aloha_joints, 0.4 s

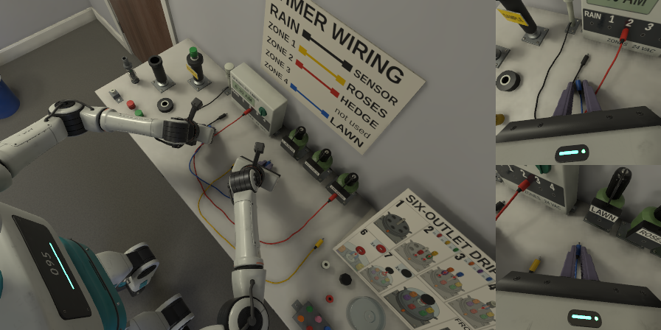R joints 70 11 -81 66 -134 55 40, 678 12 17, 57 23 -79, 38 -93 0, 12. L joints 58 34 -67 92 -151 89 82, 607 250 17, 49 29 -82, 52 -86 0, 24. Torso joints 326. Base. Camera 369 -241 875, 28 31 -91, 77 -63 2
[1.009, 0.592, -1.166, 1.609, -2.634, 1.561, 1.426, 0.19, 1.216, 0.184, -1.410, 1.144, -2.332, 0.966, 0.697, 0.09, 0.326, 0.000, 0.000, 0.000]

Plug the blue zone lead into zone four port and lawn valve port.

[1.011, 0.592, -1.165, 1.611, -2.633, 1.563, 1.426, 0.00, 1.218, 0.184, -1.409, 1.144, -2.330, 0.967, 0.696, 0.00, 0.326, 0.000, 0.000, 0.000]
